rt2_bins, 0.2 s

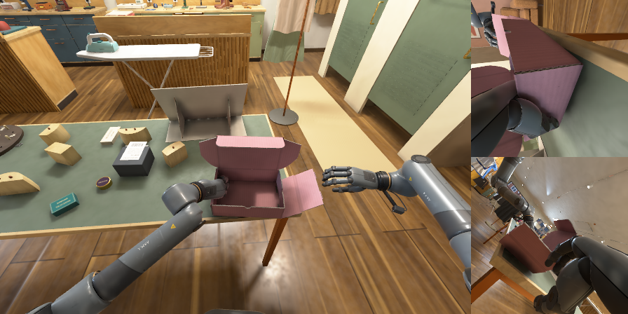R 545 -327 67, 24 64 -73, 0 75 66, 52, tips 17 13 123, 27 81 125, 6 81 125, -16 81 121. L 550 106 32, 76 18 -62, -14 98 11, 4, tips 21 -46 123, 25 -67 123, 6 -67 123, -14 -67 120. Base. Head 3 46. Camera 129 3 626, 70 4 -72, 5 -100 0

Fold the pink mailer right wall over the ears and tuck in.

0 128 136 122 128 128 128 118 128 128 128 128 128 128 128 128 128 128 128 128 128 128 128 128 128 128 255 128 128 128 128 128 128 128 128 128 128 128 128 128 128 128 128 128
